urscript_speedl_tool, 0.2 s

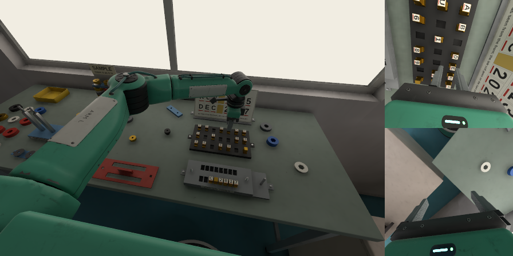R 600 334 196, 0 100 -1, -70 1 71, 110. L 168 492 492, 0 100 -1, 18 1 98, 30. Base. Camera 565, 0 72 70, 100 0 0

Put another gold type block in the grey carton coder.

speedl(in_tool([0.000, 0.000, 0.000, 0.00, 0.00, 0.00]), a=5) # right
rq_move(0) # right
speedl(in_tool([-0.009, 0.041, 0.095, 0.00, 0.00, 0.00]), a=5) # left
rq_move(185) # left
set_base([0.000, 0.000, 0.00])
